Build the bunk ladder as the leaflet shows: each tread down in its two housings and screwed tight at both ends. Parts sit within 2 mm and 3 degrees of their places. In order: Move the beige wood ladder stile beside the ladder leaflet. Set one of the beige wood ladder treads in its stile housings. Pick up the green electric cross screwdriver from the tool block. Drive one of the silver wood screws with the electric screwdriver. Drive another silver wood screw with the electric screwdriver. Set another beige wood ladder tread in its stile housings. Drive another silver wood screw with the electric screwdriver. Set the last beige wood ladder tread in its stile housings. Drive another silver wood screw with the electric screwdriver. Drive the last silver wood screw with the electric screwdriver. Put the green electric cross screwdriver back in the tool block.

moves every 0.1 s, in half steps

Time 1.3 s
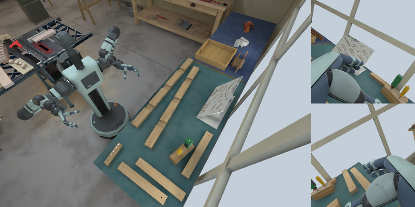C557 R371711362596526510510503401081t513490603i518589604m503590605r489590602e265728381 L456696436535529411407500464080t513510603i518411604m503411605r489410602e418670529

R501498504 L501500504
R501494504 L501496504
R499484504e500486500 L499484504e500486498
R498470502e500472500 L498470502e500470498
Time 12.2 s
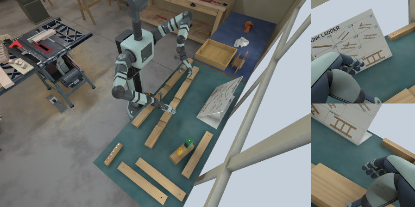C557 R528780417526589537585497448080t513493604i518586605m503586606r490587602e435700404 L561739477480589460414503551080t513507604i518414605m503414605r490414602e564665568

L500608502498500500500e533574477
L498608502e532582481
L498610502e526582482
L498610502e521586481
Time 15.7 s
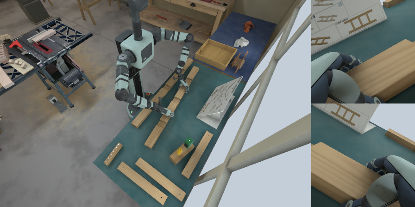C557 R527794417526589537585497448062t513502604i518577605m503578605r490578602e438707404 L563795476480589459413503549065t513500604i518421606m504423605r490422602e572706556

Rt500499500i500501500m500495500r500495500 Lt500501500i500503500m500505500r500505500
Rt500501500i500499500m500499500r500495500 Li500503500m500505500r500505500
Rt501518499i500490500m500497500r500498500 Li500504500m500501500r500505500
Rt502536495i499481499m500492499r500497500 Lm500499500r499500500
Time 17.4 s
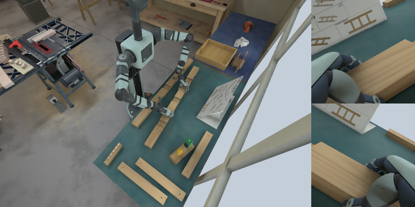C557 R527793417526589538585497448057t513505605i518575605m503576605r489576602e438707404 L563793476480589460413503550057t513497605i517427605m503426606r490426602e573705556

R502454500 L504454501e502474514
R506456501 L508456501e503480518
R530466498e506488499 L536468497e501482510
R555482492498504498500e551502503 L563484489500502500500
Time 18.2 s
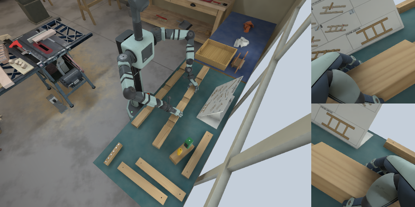C557 R548787413528589537583497445057t513505605i518575605m503576605r489576602e452704406 L586787471478589460415503553057t512497605i517427605m503426606r490426602e573699558

R567492490498506498500 L579492485500504498500
R567494490498506500500t503544487i499473496r501493500 L579494485500504498500
R571494488498506498500 L581496484500504500500
R569494488500506498500 L579496485500504500500
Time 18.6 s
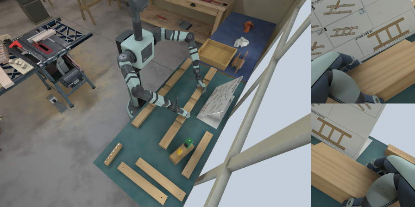C557 R563786410529589535581496442057t513505605i517575605m503576605r489576602e465706410 L603787467477589461417503556057t512497605i517427605m503426606r490426602e572701553

R561504489 L569504486
R549510491498504500500 L555510490500502498500
R526506496 L530506496
hold
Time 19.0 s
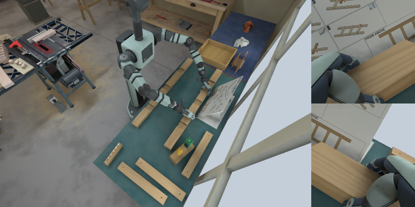C557 R572789409529589535580497440057t513505605i517575605m503576605r490576602e476710417 L613790464476589461418503557057t513497605i517427605m503426606r490426602e571707547

hold
hold
hold
hold
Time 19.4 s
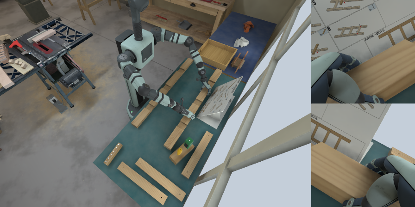C557 R572789409529589535580497440057t513505605i517575605m503576605r490576602e476710417 L613789465477589461418503557057t512497605i517427605m503426606r490426602e571707547

hold
R496494501
hold
hold
R494498501 L497498505
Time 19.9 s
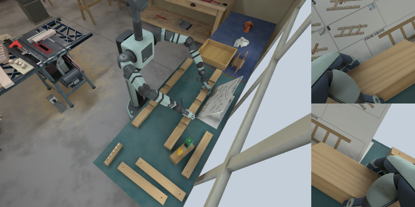C557 R572789409529589535580497440057t513505605i517575605m503576605r490576602e476711417 L613789465477589461418503557057t513497605i517427605m503426606r490426602e571707547

R492504501500502498500 L497504505
R492508501 L497508505
R492508501 L497506505
R494506501 L497506505
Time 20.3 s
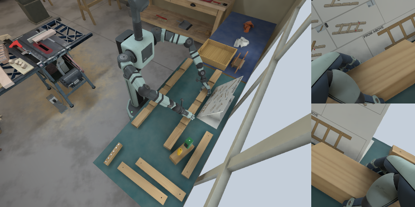C557 R571792409530589535580497440057t513505605i517575605m503576605r490576602e476712417 L612792465477589461418503557057t512497605i517427605m503426606r490426602e570709546

R494504501 L497506505
R494504501 L497504505
R494504501 L497504505
hold
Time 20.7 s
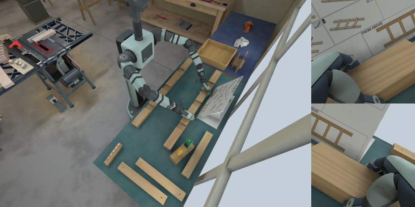C557 R571794409530589535580496440057t513505605i517575605m503576605r490576602e476714417 L612794465477589461418503557057t512497605i518427605m503426606r490426602e570711545

R496496501
hold
hold
R496490501 L499492504
R496486501 L499488504
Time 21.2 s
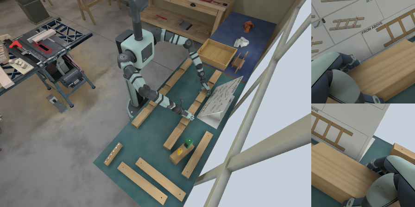C557 R571794409530589535580496440057t513505605i517575605m503576605r490576602e476714418 L612794465477589461418503557057t513497605i518427605m503427606r490426602e570711545

hold
R496488499
R496492501 L497496505
R496494499 L498498502
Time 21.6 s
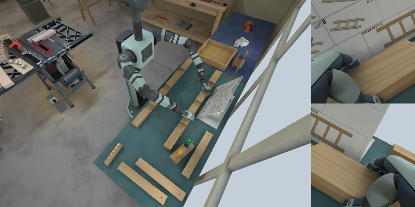C557 R571793409530589535580496440057t513505605i517575605m503576605r490576602e476713417 L612794465477589461418503557057t513497605i518427605m503427606r490426602e570710545

R496498501 L499500504
R498500500
Lt504457490m501515497r499507499
L497496505
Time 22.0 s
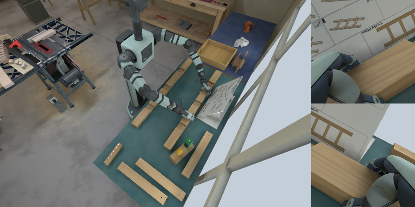C557 R571794409530589535580496440057t513505605i517575605m503575605r490576602e477714418 L613794465477589461418504557057t513497605i518427605m504426606r489426602e570711545

R496496501498500500500
hold
R496498501500500500500t501534493i500480498m501489499r500495500 L496500503t502467495i499520498m500511498r500506500
Rt500512500i500493500m500496500r500498500 Lt501489500i500507500m500504500r500502500
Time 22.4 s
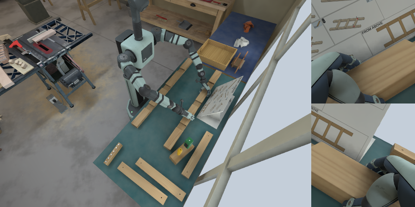C557 R571794409530589535580496440058t513505605i517575605m503575605r490576602e477714418 L613794465477589461418504557058t513497605i518427605m504427606r489426602e570711545

Rt499500500i500501500m500501500r500501500 Lt500501500i500499500m500499500r500499500
Rt500499500
Ri500501500m500501500r500501500 Li500499500m500499500r500499500
Rt500501500i500501500m500501500r500501500 Lt500500501m500499500r500499500
Rt500498500i500503500m500503500r500503500 L496498503t500502500i500498500m500497500r500497500
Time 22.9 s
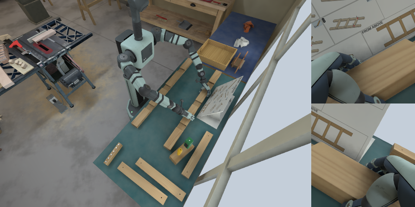C557 R571794409530589535580496440063t513502604i518577605m503578605r489578602e477714418 L613795465477589461418503557063t513500605i518424605m504424606r489424602e570711545

Rt500495499i500507500m500507500r500507500 Lt500506500i500492500m500492500r500492500
Rt500491499i500509500m500509500r500509500 Lt500508499i500488499m500490500r500491500
Rt500491500i500509499m500509500r500509500 Lt500505499i500492499m500493499r501493500
Rt500494500m500506500r500506500 Li500498500
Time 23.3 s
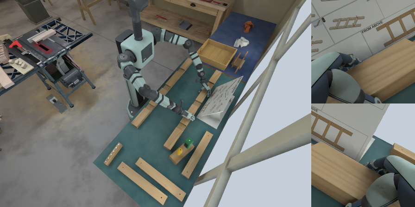C557 R571794409530589535580496440081t513492604i518588605m503588605r489588602e477714418 L612795465477589461418503557080t513507604i518413605m504414605r489415602e570711545

Rt500499500i500501500
Ri500499501m501500500
Ri500498501m500499500r500499500
Ri500497501m500498500r500498500
Rm500497500r500497500
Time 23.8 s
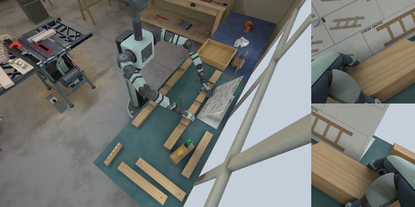C557 R571794409530589535580496440081t513493604i518586605m503587605r489588602e477714418 L612795465477589461418503557080t513507604i518414605m504414605r490414602e570711545

hold
hold
Rr500499500
L496498503
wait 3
R496462503e495482491 L496460501
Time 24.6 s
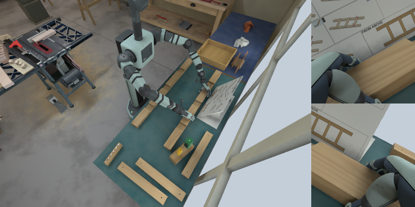C557 R571794409530589535580496440080t513493604i518586605m503586605r489586602e477714418 L612795465477589461418503557080t513507604i518414605m504414605r490414602e570711545

R498422500e483456480 L496422503e511450523
R498396500 L493398505
R494394503 L482408513500498500500
R496388503 L455434527498492502500
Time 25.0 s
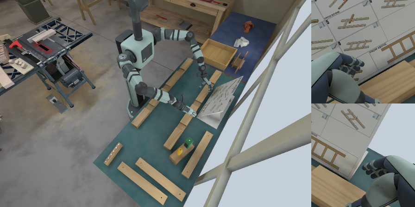C557 R571773409530589534580496440080t513493604i518586605m503586605r489586602e472702413 L610775466478589460417504556080t513507604i518414605m504414605r490414602e572698552

R498388500 L426470545499484504500
R500386500 L405490556497480507500
R498388502 L399494559497480505500e501490561
R494390501e488450502 L399496559499482504500e498498555
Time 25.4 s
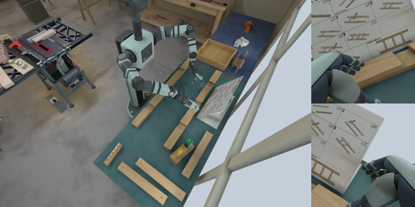C557 R571749409530589534580496440080t513493604i518586605m503586605r489586602e469688412 L591773477481587455410502543080t513507604i518414605m504414605r490414602e573691566

R488396498 L405494554499484504500
R471410492500502500500 L438496535499490504500
R450428487500506500500 L475498512
R426450478502510500500
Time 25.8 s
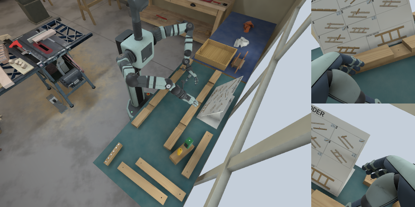C557 R563732407531589533578496438080t513493604i518586605m503586605r489586602e461679411 L580772483482587454407501537080t513507604i518414605m504414605r490414602e572691572

R407466473502510502500 L498500498
R397474472502510502500 L498498500500500500500
R393476473500512502500
R393480473500512500500
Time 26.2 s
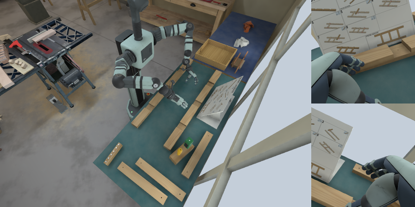C557 R545727401533589532573497432080t513493604i518586605m503586605r489586602e441676408 L580772483482587454407500537080t513507604i518414605m504414605r490414602e572691572

R393484473500512502500
R393488473502512502500e407524501
R393488473502512502500e410534505
R393492471502512502500
